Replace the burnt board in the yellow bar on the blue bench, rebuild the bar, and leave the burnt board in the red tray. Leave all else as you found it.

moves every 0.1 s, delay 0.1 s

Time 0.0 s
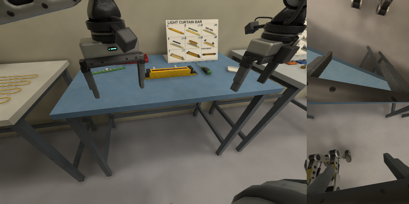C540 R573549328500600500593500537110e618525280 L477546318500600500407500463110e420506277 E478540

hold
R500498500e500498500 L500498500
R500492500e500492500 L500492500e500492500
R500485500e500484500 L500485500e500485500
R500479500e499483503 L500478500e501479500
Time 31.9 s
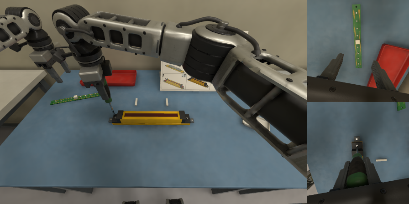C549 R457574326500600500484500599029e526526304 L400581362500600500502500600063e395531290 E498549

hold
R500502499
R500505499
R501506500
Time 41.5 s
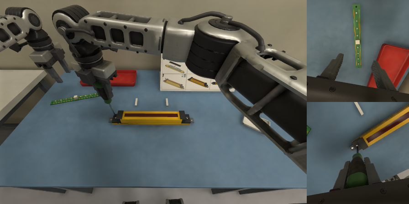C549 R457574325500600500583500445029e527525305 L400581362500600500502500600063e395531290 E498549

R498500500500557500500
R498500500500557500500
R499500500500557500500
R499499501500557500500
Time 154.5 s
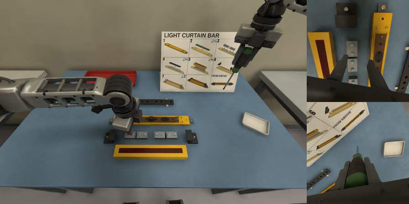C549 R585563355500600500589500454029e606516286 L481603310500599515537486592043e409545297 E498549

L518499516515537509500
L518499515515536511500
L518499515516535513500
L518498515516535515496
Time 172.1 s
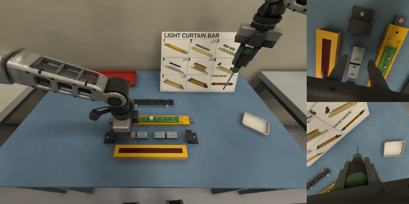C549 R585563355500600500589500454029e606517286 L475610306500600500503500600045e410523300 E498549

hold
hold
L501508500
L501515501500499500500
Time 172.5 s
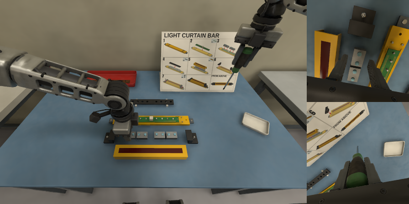C549 R585563355500600500589500454029e606517286 L476612306500600500503500600045e411524300 E498549

L500515500
L500511500
L500506500
hold
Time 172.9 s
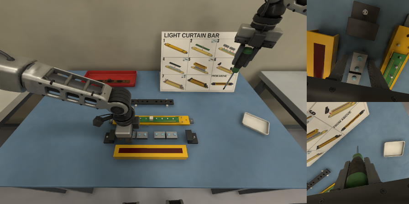C549 R585563355500600500589500454029e606517286 L476616306500600500502500600045e412528301 E498549

hold
L500500500500500500460
L500500500500500500460
L500500500500500500460
hold
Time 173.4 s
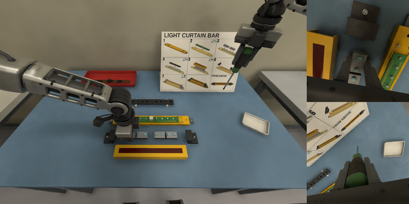C549 R585563355500600500589500454029e606517286 L475616306500600500502500600027e412528301 E498549

L500499500
L500497500
L500494500
L500490500
L500486501
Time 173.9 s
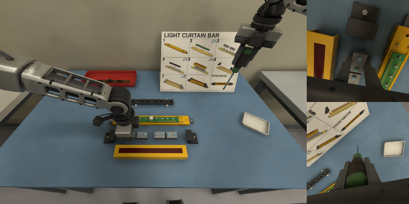C549 R585563355500600500589500454029e606517286 L476614306500600500502500600027e411526300 E498549

L500481505
L500478512
L500483526
L500493537e507497503
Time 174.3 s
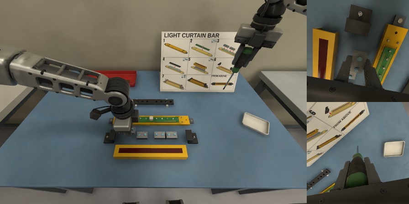C549 R585563355500600500589500454029e606517287 L476606312500600500502500600027e410522300 E498549

L500500537e508501504
L500504530e508503504
L500507517
L500508506
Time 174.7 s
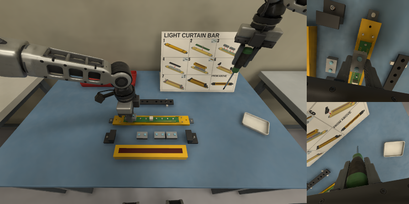C549 R585563355500600500589500454029e606517286 L476606324500600500502500600027e414523301 E498549

L500507500
L500505499
hold
L500501500
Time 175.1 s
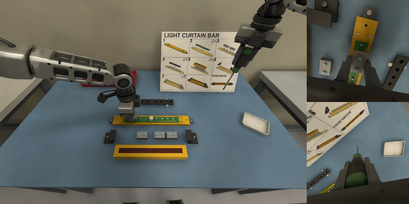C549 R585563355500600500589500454029e606517286 L476609325500600500502500600027e414525302 E498549

hold
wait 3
L500501500
L500503500
L500505500
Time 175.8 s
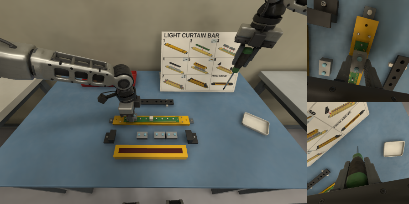C549 R585563355500600500589500454029e606517286 L476610325500600500502500600027e414525302 E498549

L500505500
L500505500
L500504500
L500503500
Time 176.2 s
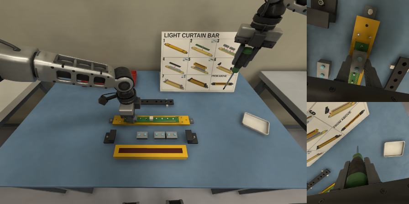C549 R585563355500600500589500454029e606517286 L476612325500600500502500600027e415526302 E498549

hold
hold
L500501500500500500519
hold
hold
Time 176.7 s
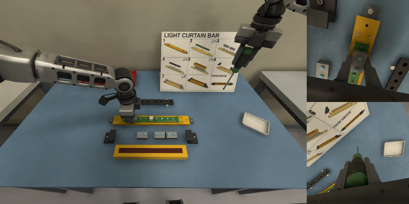C549 R585563355500600500589500454029e606517286 L476612325500600500502500600044e415527302 E498549

hold
L500499500
L500496500
L500492500
L500487500
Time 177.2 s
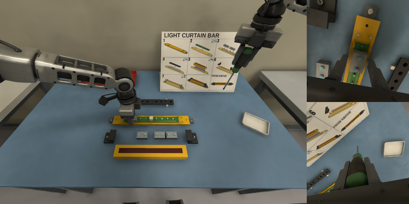C549 R585563355500600500589500454029e606517286 L476611325500600500502500600046e414526302 E498549

L501484499
L504483493
L509485485
L516491475e506492502
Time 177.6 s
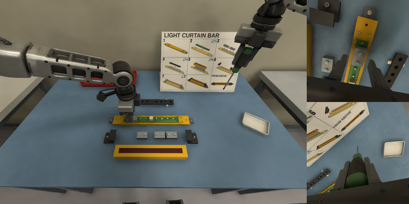C549 R585563355500600500589500454029e606517286 L478604322500600500502500600046e414522301 E498549

L521498468e514495505
L522505466499501500500e515500506
L519510470e515504506
L512515481
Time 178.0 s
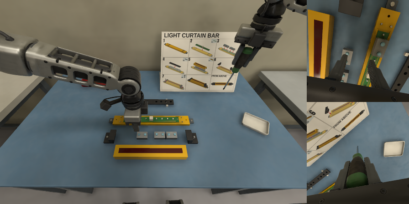C549 R585563355500600500589500454029e606517286 L486605308500600500503500600046e420522303 E498549

L505517491
L501511498
hold
L500500500
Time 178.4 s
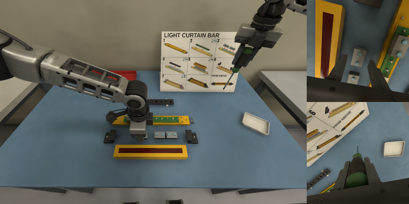C549 R585563355500600500589500454029e606516286 L488610306500600500503500600046e422524304 E498549

hold
L500501500
L500508500
L500515500
L500515500
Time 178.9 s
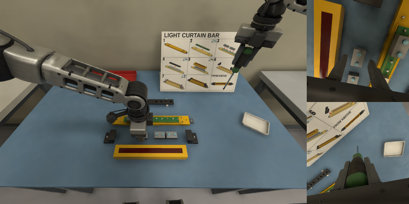C549 R585563355500600500589500454029e606517286 L488612306500600499503501600046e423527305 E498549

L500511500
L500505500
hold
hold
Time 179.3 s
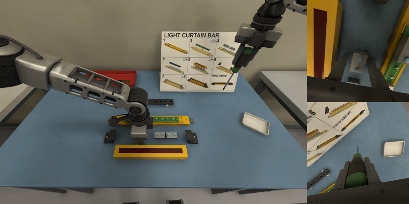C549 R585563355500600500589500454029e606517286 L488616306500600499503501600046e423528305 E498549

L500500500501500500460
L500500500501500500460
L500500500500500500460
hold
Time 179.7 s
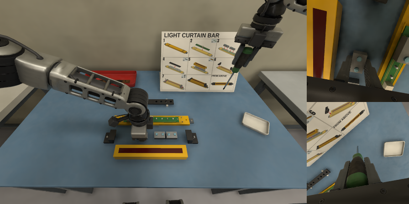C549 R585563355500600500589500454029e606517286 L488616306500600500503500600027e423528305 E498549

L500498500
L500496500
L500492500
L500489500
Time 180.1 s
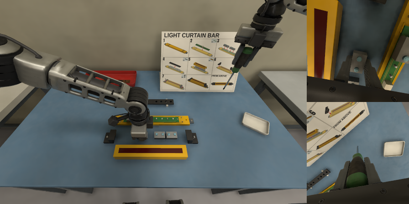C549 R585563355500600500589500454029e606517286 L488614306500600500503500600027e423527305 E498549

L500484503
L500477508e496484498
L500479518e499486499
L500488532e501495500
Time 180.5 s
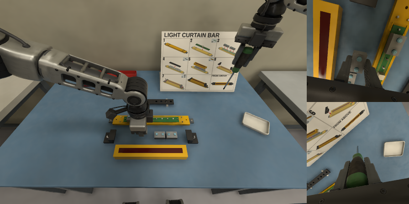C549 R585563355500600500589500454029e606517286 L488606312500600500503500600027e422523304 E498549

L501497538e506503502
L501503535e506505502
L500505525
L500508511
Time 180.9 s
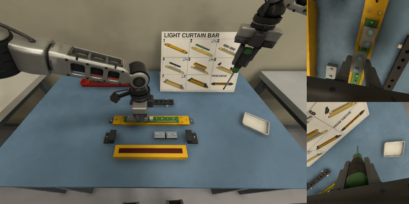C549 R585563355500600500589500454029e606516286 L488607324500600500503500600027e424524305 E498549

L500507502
L500506500
L500504500500499500500
hold
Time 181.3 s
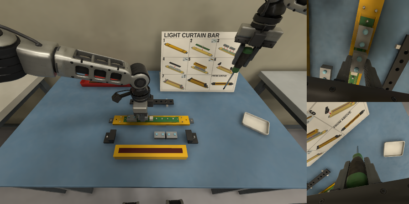C549 R585563355500600500589500454029e606516286 L488609325500600500503500600027e425526305 E498549

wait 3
L500501499
L500502499
L499504500
L500505500
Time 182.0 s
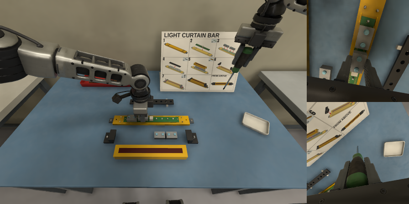C549 R585563355500600500589500454029e606516286 L488610324500600500502500600027e425526305 E498549

L500506500
L500506500
L500504500
hold
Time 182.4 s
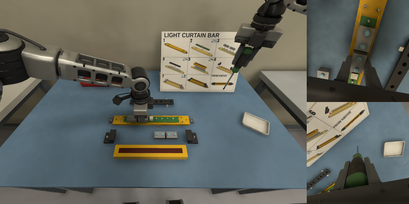C549 R585563355500600500589500454029e606516286 L488612325500600500502500600027e425528305 E498549

hold
L500501500500500500519
hold
hold
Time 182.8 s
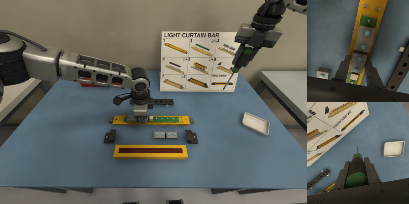C549 R585563355500600500589500454029e606516286 L488612325500600500502500600046e425528305 E498549

hold
L500498499
L500494499
L500489500
L500485501
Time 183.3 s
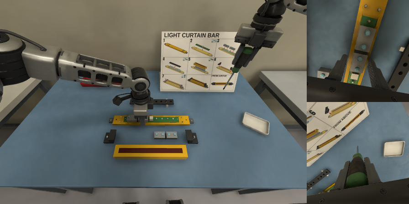C549 R585563355500600500589500454029e606516286 L488611324500600500502500600046e425526305 E498549

L503484497
L510484489
L519487480
L527494472e520493504
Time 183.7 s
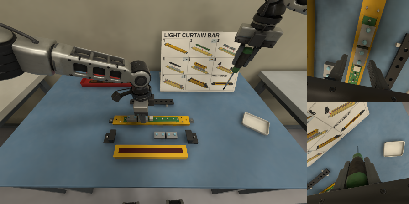C549 R585563355500600500589500454029e606516286 L493603320500600500502500600046e427523305 E498549

L531501468e527498505
L531506468e527501504
L524512474
L513517486
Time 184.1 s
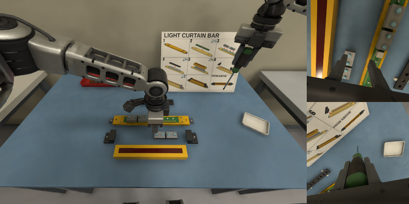C549 R585562355500600500589500454029e606516286 L504604308500600500502500600046e438522307 E498549

L505515495500501499500
L501508499
hold
hold
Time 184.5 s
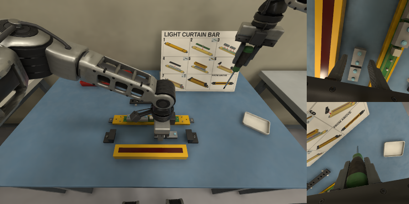C549 R585562355500600500589500454029e606516286 L506609305500600500503500600046e440525307 E498549

L499508500
L499516500499499500500
L500516500
L500510501
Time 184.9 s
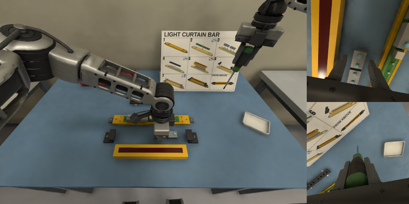C549 R585562355500600500589500454029e606516286 L506614305500600499502501600046e440528307 E498549

L500505500
L500502500
hold
L500500500500500500460
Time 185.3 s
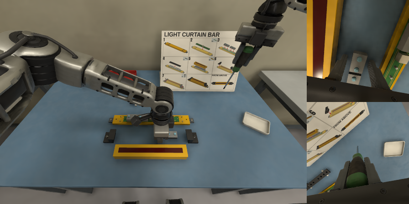C549 R585562355500600500589500454029e606516286 L506615306500600499502501600046e440529307 E498549

L500500500500500500460
L500500500500500500460
L500500500500500500490
L500499500500500500490
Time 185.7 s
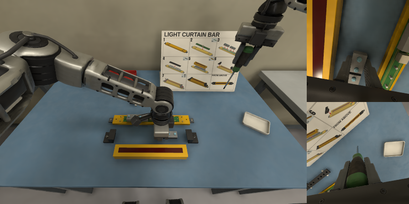C549 R585562355500600500589500454029e606516286 L506615306500600499502501600027e440529307 E498549

L500497500500500500490
L500494500
L500490500
L500486501
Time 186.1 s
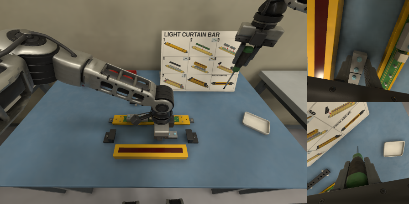C549 R585562355500600500589500454029e606516286 L506612306500600500502500600027e440528307 E498549

L500480505
L500478511e498484499
L500484525e501491500
L500493537e501499500
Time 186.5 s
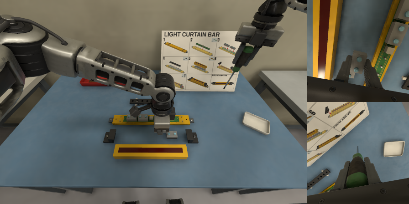C549 R585563355500600500589500454029e606516287 L506605311500600500502500600027e439524307 E498549

L499501537e505506501
L500504530501500500500
L500505518
L500508506
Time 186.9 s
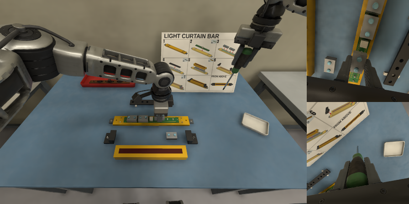C549 R585564355500600500589500454029e606517286 L506608324500600500502500600027e440528307 E498549

L501507500
L500505499
L500503500
hold
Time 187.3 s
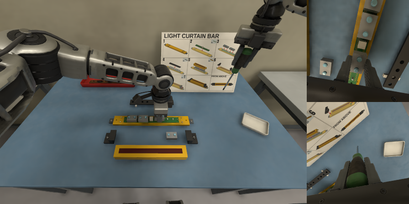C549 R585564355500600500589500454029e606517286 L506610324500600500502500600027e441529307 E498549

hold
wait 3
L499502500
L499504500
L500505500
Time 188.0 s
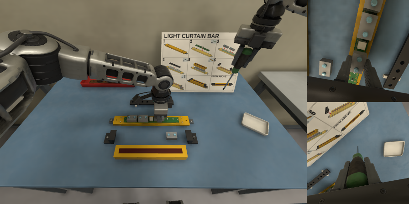C549 R585564355500600500589500454029e606517286 L506611324500600500502500600027e441529307 E498549

L500506500
L500505500
L500504500
hold
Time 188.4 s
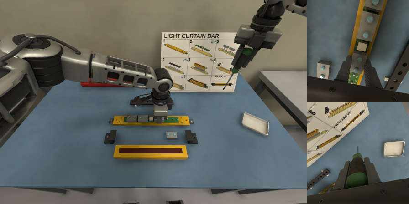C549 R585564355500600500589500454029e606517286 L506613324500600500502500600027e441531307 E498549

hold
L500501500500500500519
hold
hold
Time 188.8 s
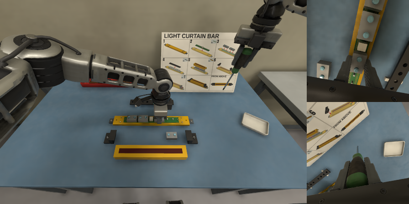C549 R585564355500600500589500454029e606517286 L506613324500600500502500600046e441531307 E498549

L500500500
L500499500
L500496500
L500492500
L500487500
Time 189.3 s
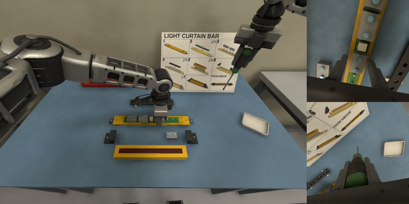C549 R585564355500600500589500454029e606517286 L506612324500600500502500600046e441530307 E498549

L500484499
L504483493
L510485485
L517491475e513491500
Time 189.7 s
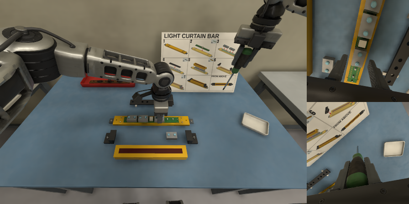C549 R585564355500600500589500454029e606517286 L508605321500600500502500600046e441526307 E498549

L522498468e520495500
L522505467e522501500
L520510470e521503499
L512515480e516507499
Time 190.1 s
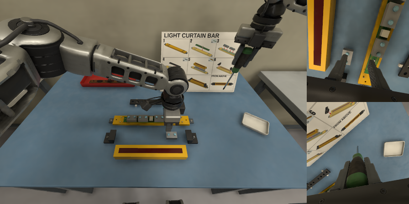C549 R585564355500600500589500454029e606518286 L516606309500600500502500600046e449526307 E498549

L505516492e507512500
L501510499e503508500
hold
hold
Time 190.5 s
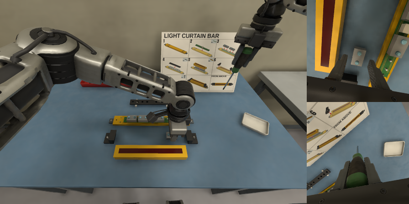C549 R585563355500600500589500454029e606517286 L518610305500600500502500600046e451528307 E498549

L500499500
L500501500
L500508500
L500515500
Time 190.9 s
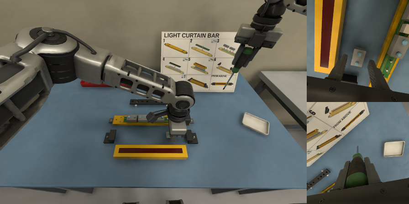C549 R585563355500600500589500454029e606517286 L518611305500600500502500600046e451529307 E498549

L501514500
L501510500
L500506501
hold
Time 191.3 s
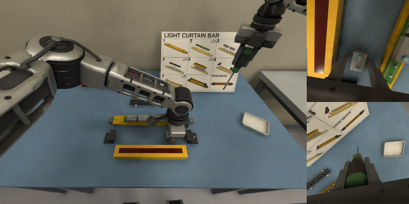C549 R585563355500600500589500454029e606517286 L518616305500600500502500600046e452532306 E498549

hold
L500499499500500501460
L500499499500500501460
L500500500500500500460
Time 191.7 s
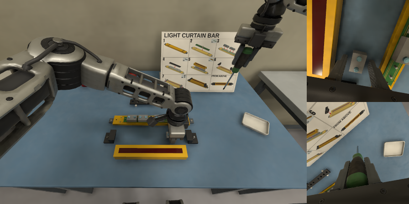C549 R585563355500600500589500454029e606517286 L518616305499600500502500600029e453532306 E498549

L500500500500500500490
L500500500500500500490
L500497500500500500490
L500494500
